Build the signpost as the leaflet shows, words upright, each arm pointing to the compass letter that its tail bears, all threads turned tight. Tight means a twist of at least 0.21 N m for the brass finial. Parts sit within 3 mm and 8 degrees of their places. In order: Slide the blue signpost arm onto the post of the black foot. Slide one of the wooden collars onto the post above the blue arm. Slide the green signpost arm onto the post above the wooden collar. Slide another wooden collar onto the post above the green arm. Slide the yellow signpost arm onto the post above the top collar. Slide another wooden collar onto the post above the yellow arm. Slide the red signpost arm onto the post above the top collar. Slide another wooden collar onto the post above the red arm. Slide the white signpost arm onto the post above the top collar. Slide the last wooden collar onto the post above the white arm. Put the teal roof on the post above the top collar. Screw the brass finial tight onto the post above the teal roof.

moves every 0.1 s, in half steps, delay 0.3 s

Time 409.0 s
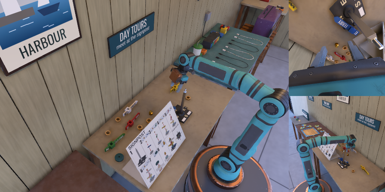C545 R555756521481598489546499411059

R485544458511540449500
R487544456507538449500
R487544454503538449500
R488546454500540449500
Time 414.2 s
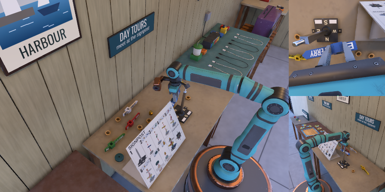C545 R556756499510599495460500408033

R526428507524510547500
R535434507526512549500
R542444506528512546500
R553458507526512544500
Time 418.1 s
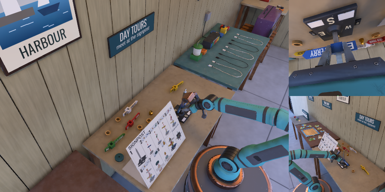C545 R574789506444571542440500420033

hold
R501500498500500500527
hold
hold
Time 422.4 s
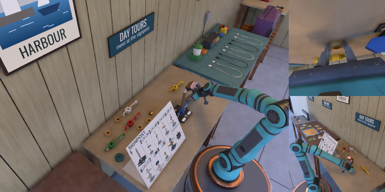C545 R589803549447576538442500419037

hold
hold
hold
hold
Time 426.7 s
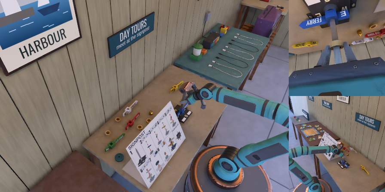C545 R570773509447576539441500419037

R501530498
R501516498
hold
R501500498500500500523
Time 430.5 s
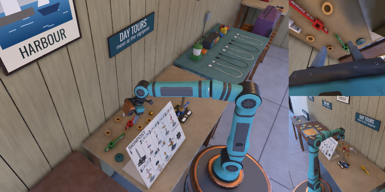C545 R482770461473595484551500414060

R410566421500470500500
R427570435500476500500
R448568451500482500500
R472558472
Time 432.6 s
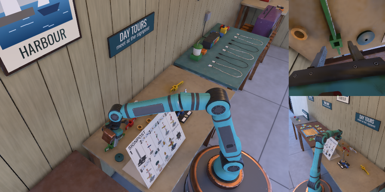C545 R454795436481596477576499435060

hold
hold
R502498499500500500460
R502498499500500500460
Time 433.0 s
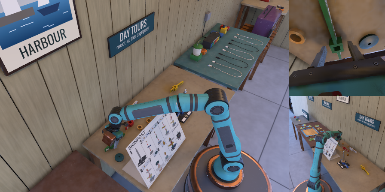C545 R453800436481596478576500435060

R502498501500500500460
R502496501500500500463
hold
hold
hold
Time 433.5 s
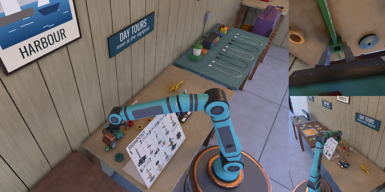C545 R453800436481596478576500435033

hold
R504472501
R505448506
R514434521499502502500
R526440544
R544450570
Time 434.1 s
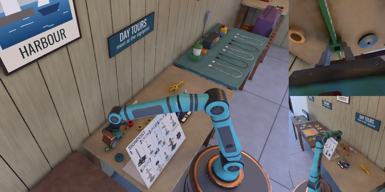C545 R453798436482596478576500435033

R554460591500504500500
R566472608
R571480619500506500500
R574486624
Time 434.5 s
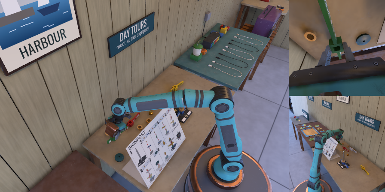C545 R459788445481596478576500434033

R576490626502506501500
R576494626502506499500
R578494625
R575496626500504498500
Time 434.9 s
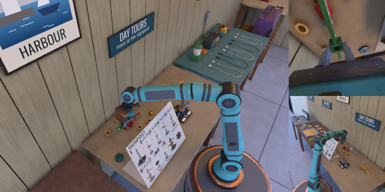C545 R471785467480595478574500432033

R576496626500506500500
R576500626
R576500626502506500500
R575504627
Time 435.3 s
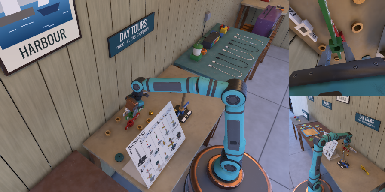C545 R485784490479595479571500430033

R574508624502506498500
R568516613
R558524598500504498500
R545538574
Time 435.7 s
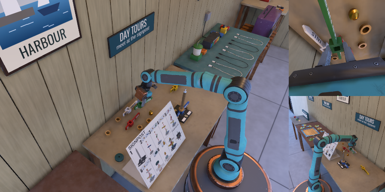C545 R499785513478595479569500428033

R530546553
R517548528502502500500
R508538512
R504522501
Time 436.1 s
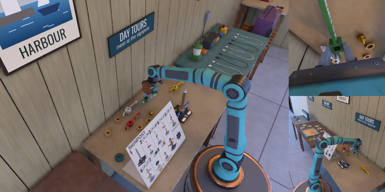C545 R509790530478595479568500426033

hold
R500500498
hold
hold
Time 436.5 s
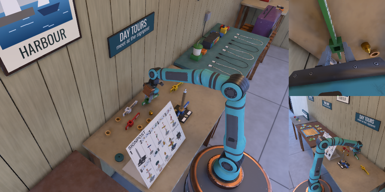C545 R510797533478595480567500426033

hold
hold
hold
R500498498
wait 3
R502506498500500498500
R503514496
R503516496
R502510498
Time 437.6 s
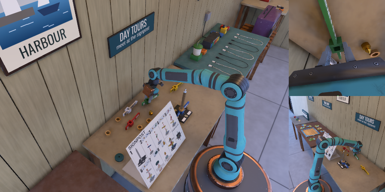C545 R510797533478595480567500426033

hold
R500500500500500500526
hold
hold
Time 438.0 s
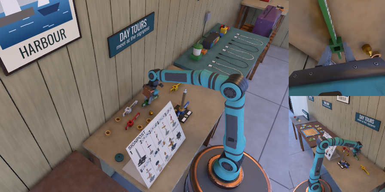C545 R510800532478596480567500426033

hold
hold
hold
R508474503500502500500
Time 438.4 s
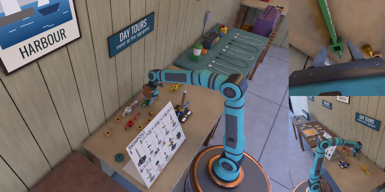C545 R510800533479596480567500426059

R513450506500508500500
R516436503499522504500
R515440496497538508500
R511452491495552509500
R511464489495560512500
R508476486496566512500
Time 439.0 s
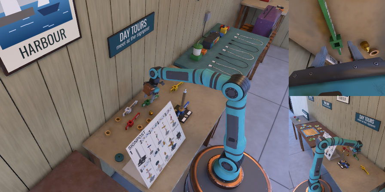C545 R511794533477596481563500422059

R509480483497568514500
R507484483498568514500
R508486483500568515500
R507490485501568515500
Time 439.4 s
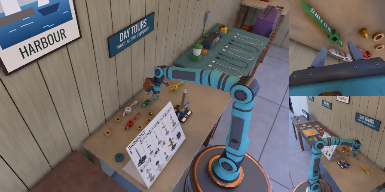C545 R513787532465593489530500405059

R508492485502568514500
R508496486505568513500
R509498489507566513500
R508504491506564513500
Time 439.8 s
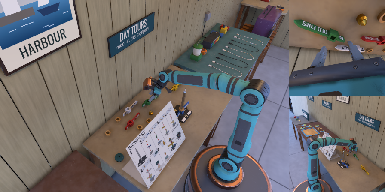C545 R514785529456590506487500401059

R505510494508558512500
R501528498508550509500
R495540504506538506500
R493546508502524504500
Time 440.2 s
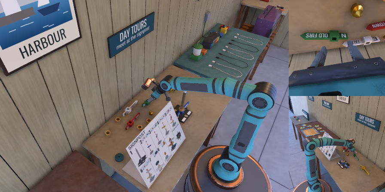C545 R516785527456586528447500415059

R496538509
R497522505
hold
hold
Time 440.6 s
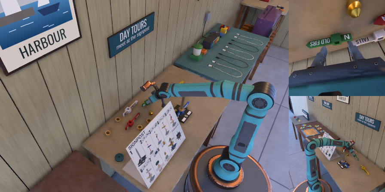C545 R515792527462583541427500432059

R503498499
hold
hold
hold
R498516504502500501500
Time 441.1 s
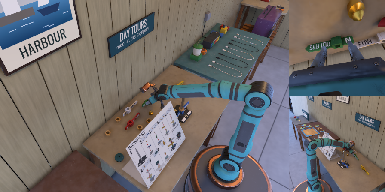C545 R515795528462582542426500433059

R494532508
R492542512
R492534512
R495522506
hold
R500502500
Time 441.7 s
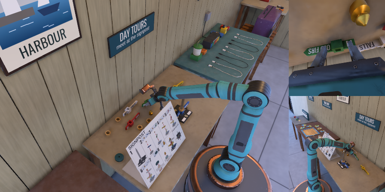C545 R513800529462582543426500433059

hold
R503498499500502500460
R503498499500502500460
R503496499500500500460
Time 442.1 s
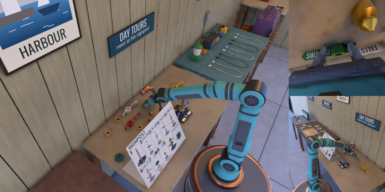C545 R513803530462582543426500433059

R502496501500500500467
hold
R500498500
R501498498
hold
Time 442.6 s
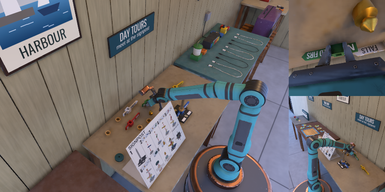C545 R513803530462582543425500433033

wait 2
R503472499
R503442497499498502500
R508404486499488502500
R514382473500476500500
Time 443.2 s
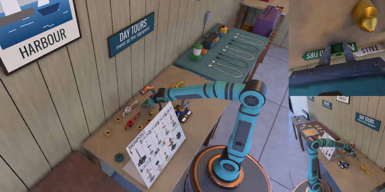C545 R513803530462582543425500433033

R521370461502466501500
R526370450500458500500
R530376446499452502500
R531378441499450502500
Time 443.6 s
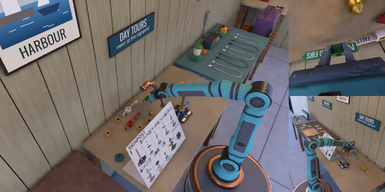C545 R514789528459582540430500429033

R531380440499448502500
R533380440500448500500
R532384440500448500500
R532390442500450500500
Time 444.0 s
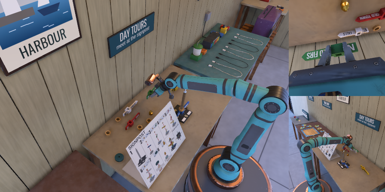C545 R519766519449582527453500412033

R529404449497456499500
R525418458497464499500
R519440468500472500500
R513460478500480500500
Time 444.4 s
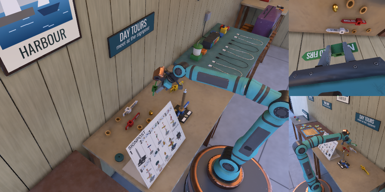C545 R525744508443581510484501401033

R507478489
hold
hold
hold
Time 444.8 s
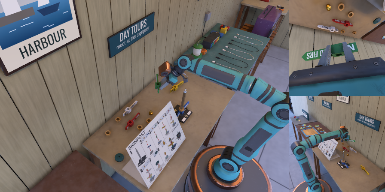C545 R528732501442581498504500400033

B500496500
B501486500
B502472500
B503458500
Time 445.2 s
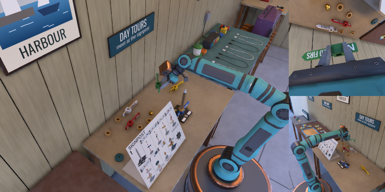C545 R529731501442582497505500400033

B504448500
B505442499
B505441499
B504445500
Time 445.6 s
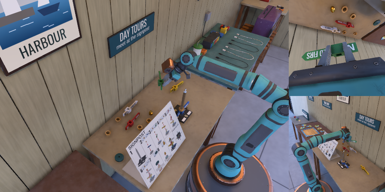C545 R534731510442582497505500400033

B503453500
B502464500
B502478500
B501492500
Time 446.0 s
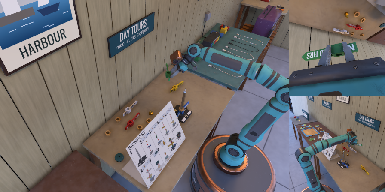C545 R548731531442582497505500400033

R499498494
hold
hold
hold
